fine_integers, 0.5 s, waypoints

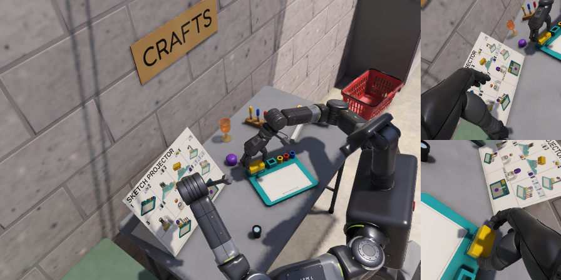R 520 -173 79, 1 -2 -100, 66 75 -1, 67, tips 15 5 124, 24 87 126, 6 88 126, -10 41 66, -22 40 59. L 564 229 313, 0 0 -100, -64 77 0, 96, tips 15 12 123, 21 -106 124, 4 -106 125, -13 -107 122, -28 -104 102. Base. Camera 142 800 1277, 37 -61 -70, -90 -42 -10
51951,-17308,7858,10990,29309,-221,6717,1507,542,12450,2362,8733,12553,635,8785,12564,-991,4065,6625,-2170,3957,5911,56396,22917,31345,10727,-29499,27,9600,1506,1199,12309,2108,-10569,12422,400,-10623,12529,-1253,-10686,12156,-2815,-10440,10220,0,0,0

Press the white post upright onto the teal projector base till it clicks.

49479,-26176,11672,14489,28473,247,4052,1511,1519,12452,2362,7690,12557,632,7609,12546,-991,3966,6627,-2153,3958,5914,56436,22960,31292,10836,-29497,49,9600,1506,1198,12309,2108,-10569,12422,400,-10623,12529,-1253,-10686,12156,-2815,-10440,10220,0,0,0
